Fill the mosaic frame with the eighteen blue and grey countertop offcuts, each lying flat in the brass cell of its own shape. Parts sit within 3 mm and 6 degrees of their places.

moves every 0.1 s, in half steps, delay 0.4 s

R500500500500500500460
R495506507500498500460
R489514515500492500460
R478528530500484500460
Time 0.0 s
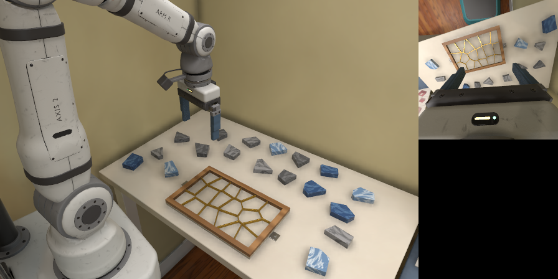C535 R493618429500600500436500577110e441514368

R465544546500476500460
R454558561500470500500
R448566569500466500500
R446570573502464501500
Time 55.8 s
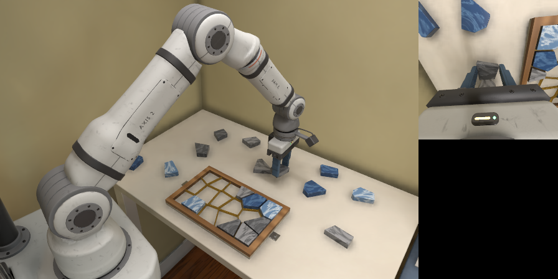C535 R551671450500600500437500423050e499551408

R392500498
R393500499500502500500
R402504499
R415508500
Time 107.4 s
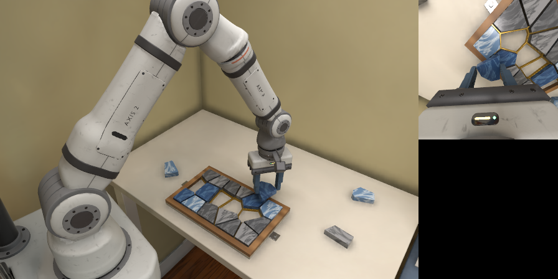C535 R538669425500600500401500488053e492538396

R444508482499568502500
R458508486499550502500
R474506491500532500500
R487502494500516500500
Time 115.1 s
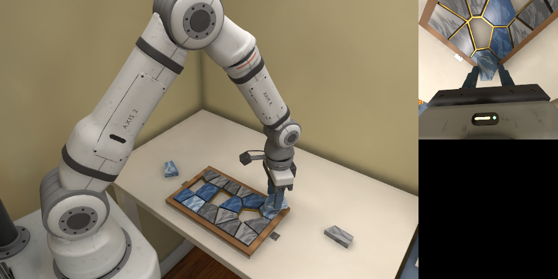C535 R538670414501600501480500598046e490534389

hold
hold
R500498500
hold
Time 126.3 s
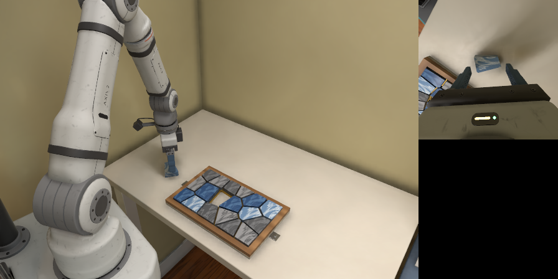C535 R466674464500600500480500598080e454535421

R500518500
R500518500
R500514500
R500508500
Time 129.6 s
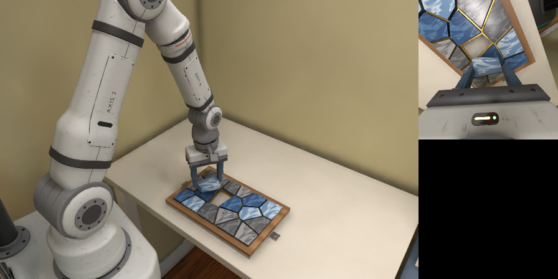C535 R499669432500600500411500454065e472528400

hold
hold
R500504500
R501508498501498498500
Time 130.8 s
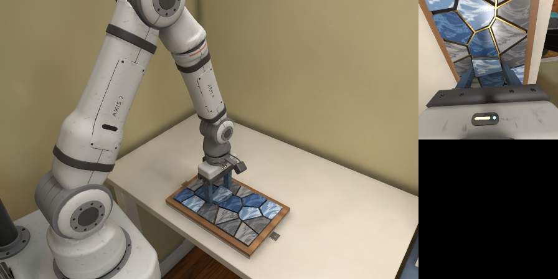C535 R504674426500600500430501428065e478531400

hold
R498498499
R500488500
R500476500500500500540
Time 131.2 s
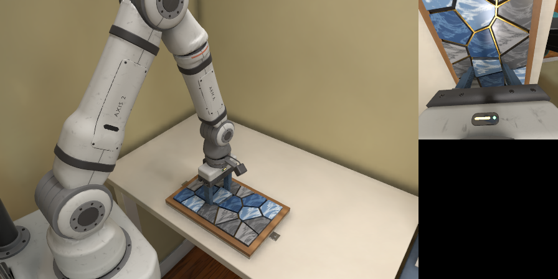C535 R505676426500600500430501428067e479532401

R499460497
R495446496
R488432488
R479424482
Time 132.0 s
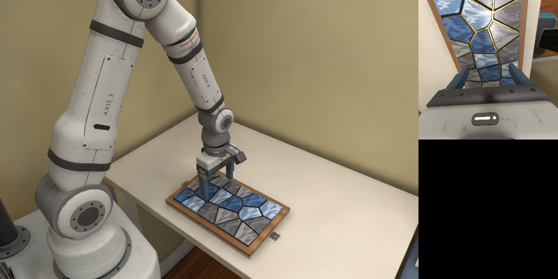C535 R503664425500600500430501428098e470525393

R492478494
R497488497
hold
hold
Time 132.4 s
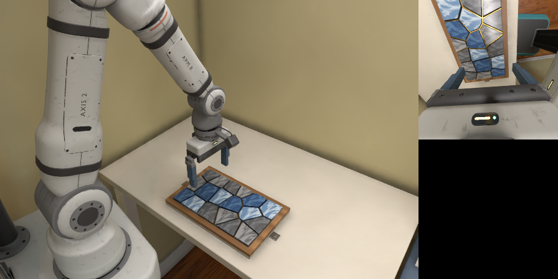C535 R498649420501600501430501428110e457518381

hold
hold
hold
hold
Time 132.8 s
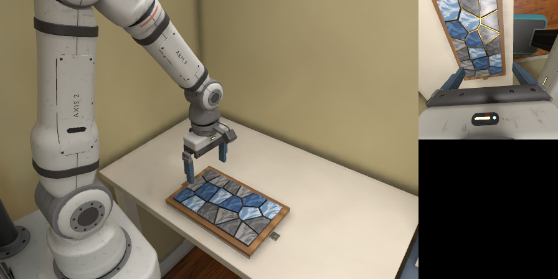C535 R497646419500600500430501428110e453516378

hold
hold
hold
hold
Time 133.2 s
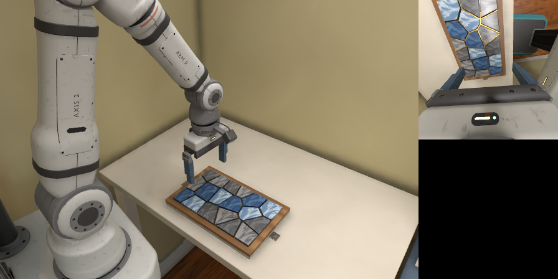C535 R497646419500600500430500428110e454516378

hold
hold
hold
hold
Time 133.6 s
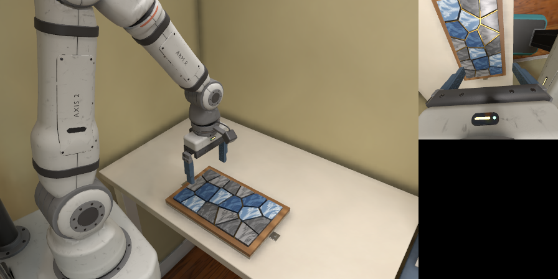C535 R497646419500600500430500428110e454516378

done
